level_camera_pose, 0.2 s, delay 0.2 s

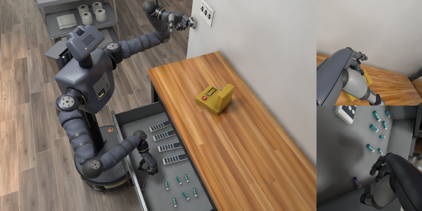R -67 1332 593, -34 75 -56, 93 18 -32, 14, tips 18 26 106, 17 67 107, 6 44 74, -9 40 66, -21 39 59. L 119 721 1061, 34 20 -92, -94 -2 -35, 72, tips 15 12 123, 16 -105 124, 6 -44 78, -10 -40 70, -22 -38 63. Camera 2108, 0 78 63, 100 0 0
R483833398466575444593518468014t500500500i500500500m500500500r500500500l500500500 L530680515534520408406498465072t500500500i500500500m500500500r500500500l500500500

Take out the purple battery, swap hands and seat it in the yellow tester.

R482838393466575444593518467014m500499500l501500501 L530680515534520408406498465071m500500496r500500498l501500497
